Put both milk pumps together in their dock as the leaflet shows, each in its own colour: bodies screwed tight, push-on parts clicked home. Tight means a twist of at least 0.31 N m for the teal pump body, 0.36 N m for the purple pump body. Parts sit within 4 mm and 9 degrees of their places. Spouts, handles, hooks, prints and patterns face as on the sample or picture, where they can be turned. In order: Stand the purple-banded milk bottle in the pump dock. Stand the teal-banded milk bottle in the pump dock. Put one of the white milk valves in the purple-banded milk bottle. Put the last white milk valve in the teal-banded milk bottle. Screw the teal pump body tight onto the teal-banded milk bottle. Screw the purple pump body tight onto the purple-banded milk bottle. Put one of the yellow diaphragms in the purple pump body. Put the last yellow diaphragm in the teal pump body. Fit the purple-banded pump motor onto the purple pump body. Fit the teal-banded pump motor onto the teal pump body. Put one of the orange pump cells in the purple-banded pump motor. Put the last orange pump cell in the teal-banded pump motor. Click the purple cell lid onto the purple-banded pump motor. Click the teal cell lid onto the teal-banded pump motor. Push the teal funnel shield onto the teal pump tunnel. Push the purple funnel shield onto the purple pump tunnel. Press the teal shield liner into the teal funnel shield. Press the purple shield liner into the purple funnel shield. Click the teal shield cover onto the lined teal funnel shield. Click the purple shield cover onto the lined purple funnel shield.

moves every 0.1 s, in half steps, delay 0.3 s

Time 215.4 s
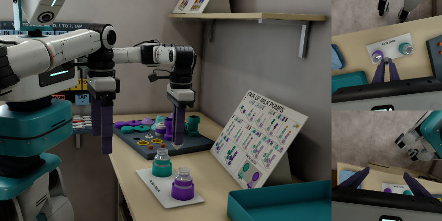C514 R461578465500600500464500593128e425523400 L512591509499600501475498597015e487530579

L506524498499502498500
hold
hold
hold
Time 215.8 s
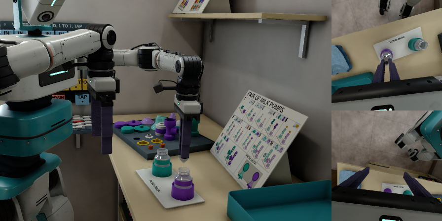C514 R461578465500600500464500593128e425523400 L516598499499600501481499598015e486533567

hold
L498510501
L500520503
L501526502
L503526500
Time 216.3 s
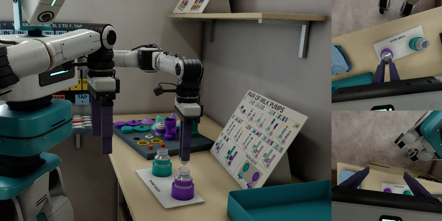C514 R461578465500600500464500593128e425523400 L517599499500600501481499598015e486533567

L500526500
L500522500
L500512500
L500504500
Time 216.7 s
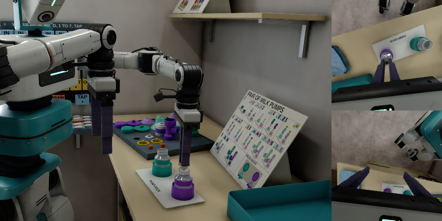C514 R461578465500600500464500593128e425523400 L517604500500600501481499598015e486536567

hold
hold
L500502500500500500514
hold
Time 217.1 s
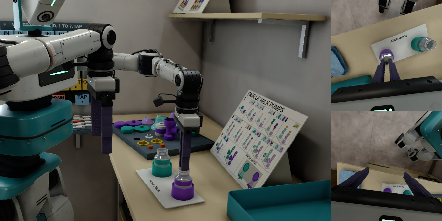C514 R461578465500600500464500593128e425523400 L517607499500600501481499598015e486538568

hold
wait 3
L498490501
L500470503
L496454521500494500503
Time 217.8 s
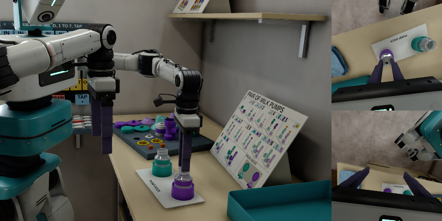C514 R461578465500600500464500593128e425523400 L517607499500600501481499598029e487538568

L487450548500484500500
L479466577498478501500e505478588
L474490594498474501500e501488601
L472510603501470502500e491500609
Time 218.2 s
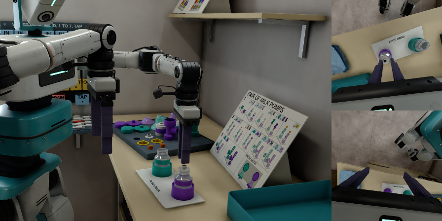C514 R461578465500600500464500593128e425523400 L516600503500600501478499598029e487535570

L472518603501468502500
L470518605501470502500
L470516605501470502500
L470516605501470502500
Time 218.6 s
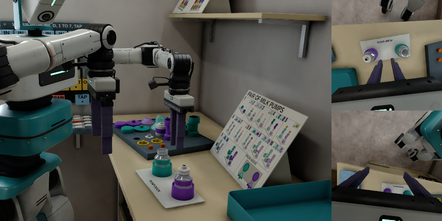C514 R461578465500600500464500593128e425523400 L510599523500600500458500591032e487532592

L472518603501470502500
L472518603501470502500
L470516605501470502500e437498588
L470516605501470502500
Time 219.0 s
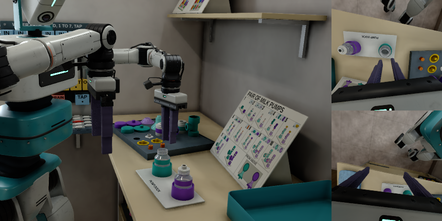C514 R461577465500600500464500593128e425523400 L504602546500600500439501579032e480535615

L472514603501470502500
L473516602501470502500
L473516602501470502500
L472516603501470502500
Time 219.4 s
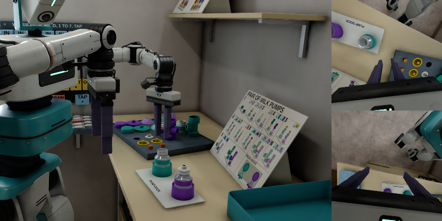C514 R461577465500600500464500593128e425523400 L498606569500600500422500563032e466536634

L472514603500470500500
L471516602500472500500
L472516603501470502500
L472516601501470502500
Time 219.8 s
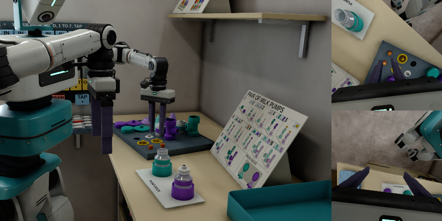C514 R461578465500600500464500593128e425523400 L492609592500600499410500543032e447537649

L474518594503472500500
L478524576503478500500
L487528548500488500500
L496522524500494500500
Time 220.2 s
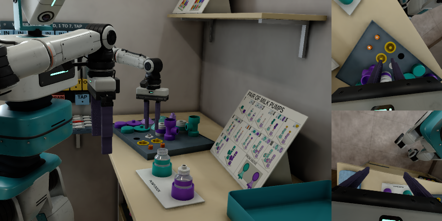C514 R461578465500600500464500593128e425523400 L486613615500600499402500521032e427536657

L499510508
hold
hold
L502514499
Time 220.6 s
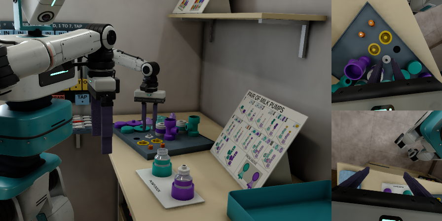C514 R461578465500600500464500593128e425523400 L483618624500600499401500512032e418535658

L502528499e508506501
L500532500e508506501
L500526500e507502499
L500516500502500499500e506500501
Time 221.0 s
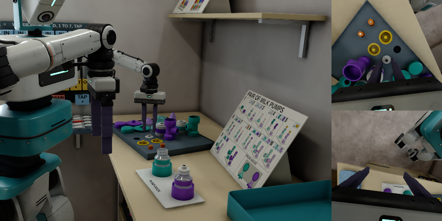C514 R461578465500600500464500593128e425523400 L484620624500600500401500513032e419535658

Le501500502
hold
L500500500500500500478
hold
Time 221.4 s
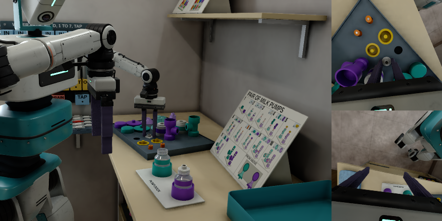C514 R461577465500600500464500593128e425523400 L484625624500600501401500513032e420536658

hold
hold
hold
hold
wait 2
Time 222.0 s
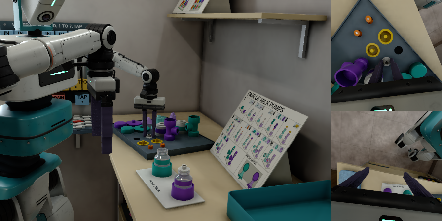C514 R461578465500600500464500593128e425523400 L484625624500600501401500513015e420536658

L500480500
L502456496
L504436482500492500500
L507426467500484500500
L510440441498476501500
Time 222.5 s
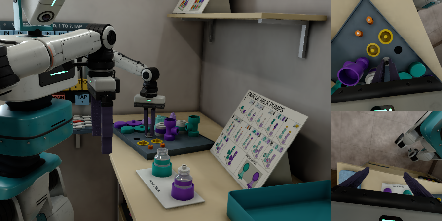C514 R461578465500600500464500593128e425523400 L484622624500600500401500513015e420536658

L514462420498468501500
L518478412501464502500
L518484410500464500500
L518488410498464501500
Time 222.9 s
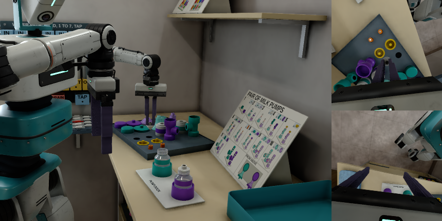C514 R461577465500600500464500593128e425523400 L485608614500600500400500498015e422536658

L518488412498464501500
Re501500502 L518486412500462500500e577492462
L518486412499462498500
L518486412499464498500
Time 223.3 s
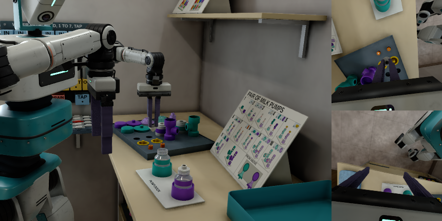C514 R461577465500600500464500593128e425523400 L489604594499600501404500471015e440537653

L517488411498464501500
L517486411498462501500
L517486411499462498500
L518486412499464498500e558484432
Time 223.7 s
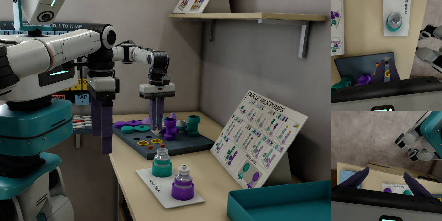C514 R461578465500600500464500593128e425523400 L493601575500600501416500446015e457536643

L518486412500464500500e554484430
L518488412500464500500
L516494419499466498500
L512506440499474498500
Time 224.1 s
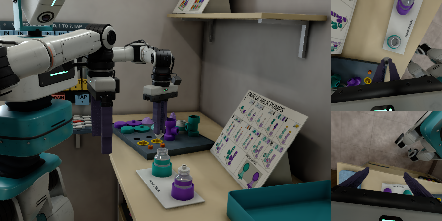C514 R461578465500600500464500593128e425523400 L497598555500600501434500424015e472534628

L507514464497484500500
L503512485
L502504496
hold
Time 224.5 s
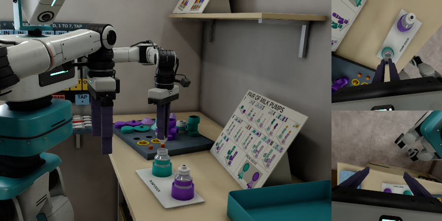C514 R461578465500600500464500593128e425523400 L499598540499600501453500412015e481533613

hold
L500510500
L500522500
L500528500
L502526499
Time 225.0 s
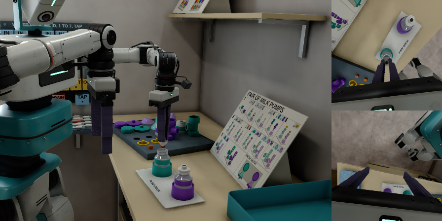C514 R461578465500600500464500593128e425523400 L500599538500600500454500411015e481534611

L502526499
L500524500
L501514502
hold
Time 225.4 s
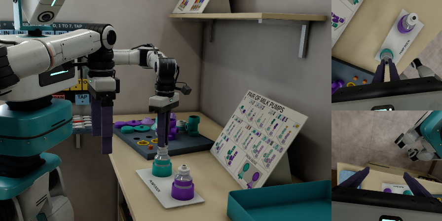C514 R461578465500600500464500593128e425523400 L500604538499600500454500411015e482536611

hold
hold
L500500500
hold
